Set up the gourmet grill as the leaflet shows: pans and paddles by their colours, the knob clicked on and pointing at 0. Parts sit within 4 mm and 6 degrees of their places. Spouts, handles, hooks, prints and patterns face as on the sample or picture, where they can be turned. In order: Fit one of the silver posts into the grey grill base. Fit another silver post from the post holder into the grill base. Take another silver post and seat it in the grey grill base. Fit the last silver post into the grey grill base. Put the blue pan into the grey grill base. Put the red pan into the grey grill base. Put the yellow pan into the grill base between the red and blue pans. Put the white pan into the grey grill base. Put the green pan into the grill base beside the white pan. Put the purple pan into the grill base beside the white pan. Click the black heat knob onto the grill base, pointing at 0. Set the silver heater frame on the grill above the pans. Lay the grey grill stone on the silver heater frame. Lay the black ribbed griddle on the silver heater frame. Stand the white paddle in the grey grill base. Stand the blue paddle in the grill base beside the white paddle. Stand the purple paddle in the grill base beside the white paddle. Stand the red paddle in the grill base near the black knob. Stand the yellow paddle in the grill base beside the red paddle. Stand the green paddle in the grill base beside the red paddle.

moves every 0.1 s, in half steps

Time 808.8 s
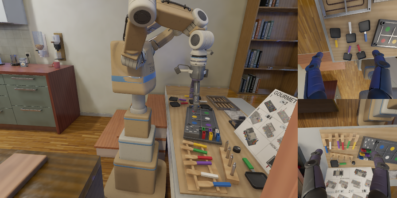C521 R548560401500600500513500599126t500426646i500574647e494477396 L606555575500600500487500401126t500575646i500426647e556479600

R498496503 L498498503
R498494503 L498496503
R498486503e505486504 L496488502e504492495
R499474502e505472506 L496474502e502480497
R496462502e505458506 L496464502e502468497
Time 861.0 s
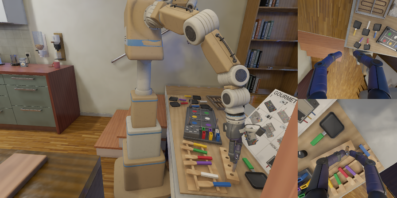C521 R585601368515598486431500428006t500487645i500511646e544491398 L590505619500600500519500402028t500523646i500478646e535430627

R502396531500484500500t500516493i500476488
R508402553500480500500t500522488i500468481
R514426578502480501500t500522488i500468480
R519448597502480501500t500523487i500468480
R522474607502480501500t500522488
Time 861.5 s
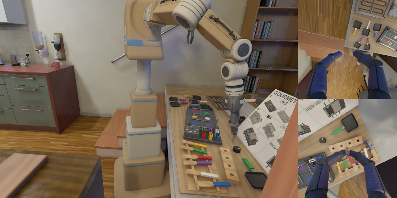C521 R589582386518598488444500417004t500489645i500510646e533479392 L590505619500600500519500402028t500523646i500478646e535430627

R523488610500480500500
R523494612500480500500
R521496611500480500500
R523496612502480501500
R520496610502482501500e568502536
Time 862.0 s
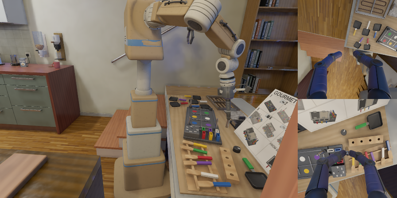C521 R596582415519598492460500408004t500489645i500510646e543480396 L590505619500600500519500402028t500523646i500478646e535430627

R522496614500480500500e572506544
R523496610500480500500e570506547
R520498610502480501500
R521496611501480498500
R521496611501480498500
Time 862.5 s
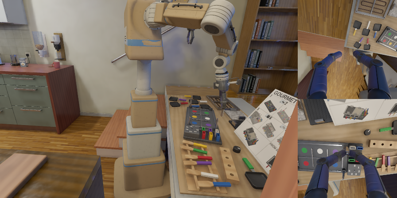C521 R602582444521598495478500403004t500489645i500510646e561482408 L590505619500600500519500402028t500523646i500478646e535430627

R520496610500482500500
R521496608500482500500
R521496611500480500500
R521496611500480500500
R521494611501480498500
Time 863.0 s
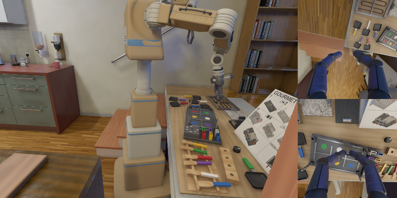C521 R608582474520598499495500400004t500489645i500510646e576485429 L590505619500600500519500402028t500523646i500478646e535430627

R521496611501480498500
R523498610500480500500
R523500610500480500500
R522506607501480498500
R518526599501482498500
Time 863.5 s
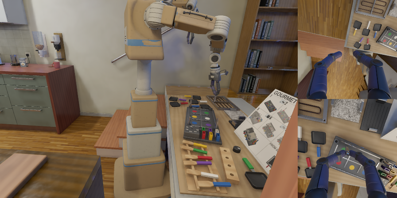C521 R615583502520598503513500401004t500489645i500510646e582487454 L590505620500600500519500402028t500523646i500478646e535430627

R515544586501482498500
R510556563501482498500
R506560535501486498500
R503546512501490498500
R500530500
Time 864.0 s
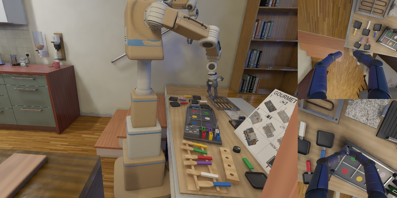C521 R617597515520598505526500403004t500489645i500510646e579497473 L590505620500600500519500402028t500523646i500478646e535430627

R498514496
R495506496
hold
hold
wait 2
R498496496
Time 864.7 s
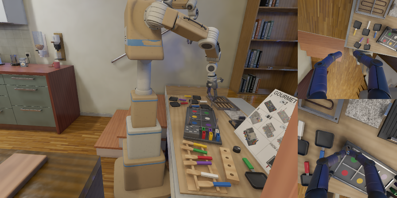C521 R617599515520598506526500403004t500489645i500510646e578498473 L590505620500600500519500402028t500523646i500478646e535430627

R498496493
hold
R496496495
hold
hold
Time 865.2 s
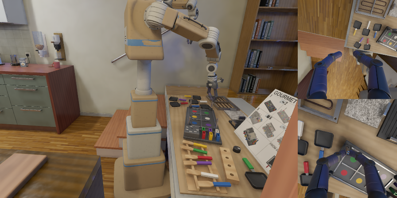C521 R617599514520598506526500403004t500489645i500510646e579498472 L590505620500600500519500402028t500523646i500478646e535430627

R494500498497498498500
R492502497495498496500
R492506497495500496500
R494510498
R496512499
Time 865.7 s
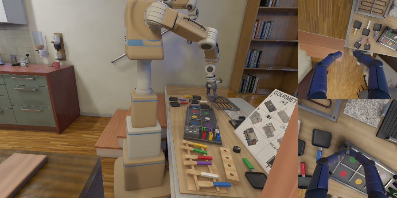C521 R617601514522598503526497404004t500489645i500510646e578499474 L590505620500600500519500402028t500523646i500478646e535430627

R497512498
R497510498
R497508498
hold
hold
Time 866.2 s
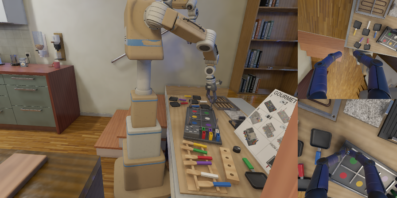C521 R617603514522597503526497404004t500489645i500510646e577501476 L590505620500600500519500402028t500523646i500478646e535430627

R495504496
hold
Rt500516492i500475486
R497500498t500506498i500491497
R497498498t500499500i500501500
R497498498t500497500i500503500
R495496496t500496500i500504500
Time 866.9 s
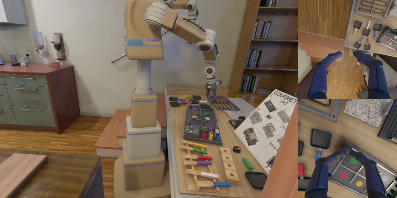C521 R617603514522598503526497404009t500486645i500513646e577501476 L590505620500600500519500402028t500523646i500478646e535430627

R495494496
R497488498i500503500
R498474499t500499500i500503500
R500464500t500498500
R500472497t500498501
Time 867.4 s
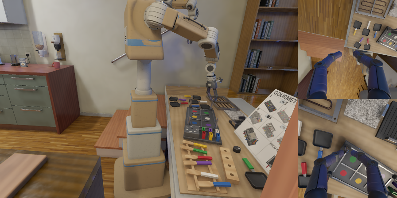C521 R617599514522597503526497404017t500483645i500517646e578498474 L590505620500600500519500402028t500523646i500478646e535430627

hold
hold
Ri500501500
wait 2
R497496500
Rt500505500i500496500
hold
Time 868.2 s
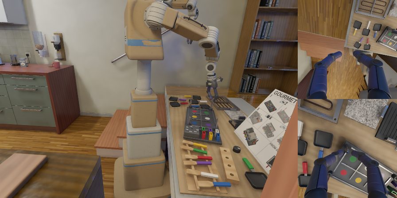C521 R617598514522598503526497404017t500483646i500517646e579497474 L590505620500600500519500402028t500523646i500478646e535430627

R497498498t500505500i500496500
Rt500504500i500496500
R497500498i500496500
Rt500502499i500497499
R497500498t500508497i500490496
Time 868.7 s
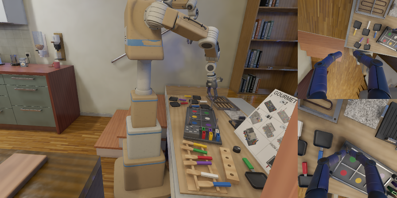C521 R617598514522598503526497404005t500489646i500511646e578498474 L590505620500600500519500402028t500523646i500478646e535430627

Rt500511496i500486494
Rt500512495i500484493
Rt500510495i500485493
Rt500509496i500486494
Rt500506497i500490496
R497496498t500502499i500497499
R497494498t500499500i500501500
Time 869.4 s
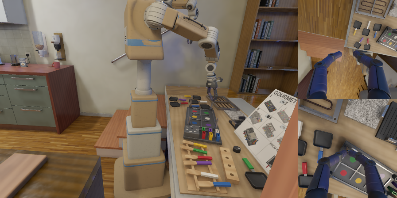C521 R617599514522598503526497404002t500491645i500510646e578498474 L590505620500600500519500402028t500523646i500478646e535430627

Rt500497500i500503500
R497494498t500495500i500505500
Rt500492500i500507500
Ri500504501
Ri500502501
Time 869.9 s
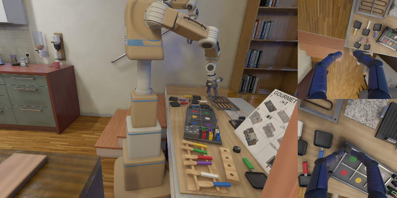C521 R617598514522598503526497403017t500483646i500517646e579498474 L590505620500600500519500402028t500523646i500478646e535430627

Ri500501501
hold
R498496499
R500494500501500498500t500504501i500495500
R498496499
Rt500504500i500494499
R497500498i500498499
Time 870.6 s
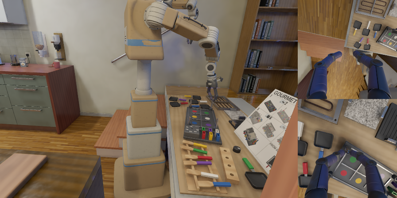C521 R618598514523597503526497403011t500485646i500513647e579497474 L590505620500600500519500402028t500523646i500478646e535430627

Rt500507497i500490496
R496500499t500504500i500498500
Rt500506497i500490496
R497498498t500512494i500480490
Rt500515492i500475487
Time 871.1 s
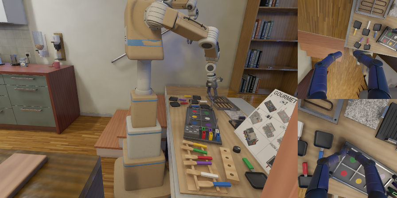C521 R618598514523597503526497403002t500490645i500509645e578498474 L590505620500600500519500402028t500523646i500478646e535430627

Rt500514493i500479488
Ri500479489
R497498498t500512495i500483492
R497508498t500508497i500489495
R494516498i500488495
R494524498t500511496i500484493
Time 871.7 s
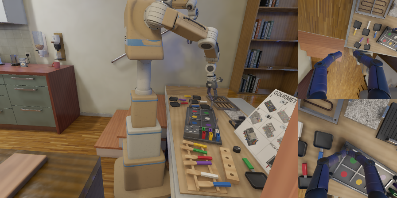C521 R618600515523597504526497403001t500490645i500508645e578499475 L590505620500600500519500402028t500523646i500478646e535430627

R496528495t500513494i500481491
R495528494t500516492i500478489
R495524494t500518491i500476487
R494520495t500520489i500472484
R491520496t500520489i500471482
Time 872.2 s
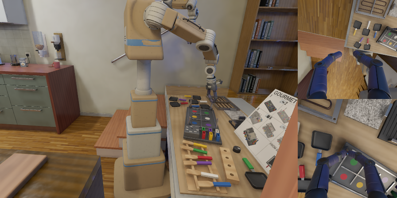C521 R618603515523597503526497403000t500491644i500508644e577501477 L590505620500600500519500402028t500523646i500478646e535430627

R491520496
hold
R492520494
hold
R491518496
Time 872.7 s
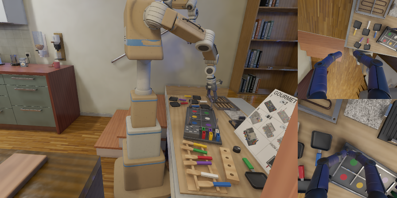C521 R618603515524597503526497403000t500492643i500508643e576501477 L590505620500600500519500402028t500523646i500478646e535430627

R494508495
R494498495
R495496494
hold
hold
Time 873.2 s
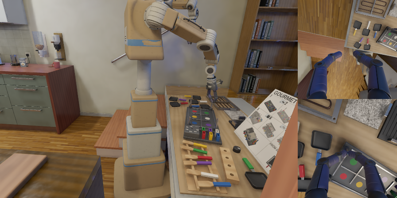C521 R618603514523597503526497404000t500491644i500508644e577501476 L590505620500600500519500402028t500523646i500478646e535430627

R495498496
Rt500515493i500477489
Rt500505498i500492497
Rt500499500i500501500
R495498496t500497500i500503500
Rt500497500i500503500
